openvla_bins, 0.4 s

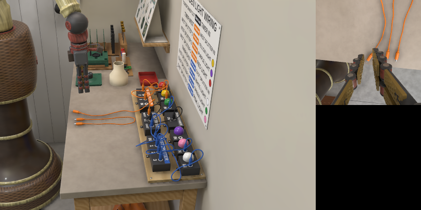R -311 -77 1484, -3 83 55, 28 54 -79, 19. Base. Camera 831, 5 -86 -51

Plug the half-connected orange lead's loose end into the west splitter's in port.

121 127 131 120 123 133 36 128 128 128
